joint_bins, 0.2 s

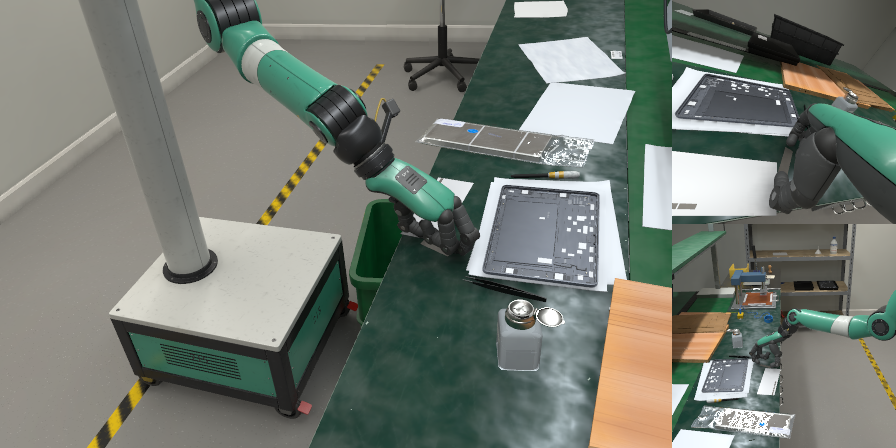R joints 38 23 63 23 -52 -18, 665 -338 6, 10 19 -98, 91 -42 1, 31, tips 24 23 136, 24 94 137, 8 54 93. Camera 848 -1135 633, -34 75 -57, 94 34 -11

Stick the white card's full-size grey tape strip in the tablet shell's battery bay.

128 129 126 128 129 128 67 128 128 128 128 128 128 128 128 128
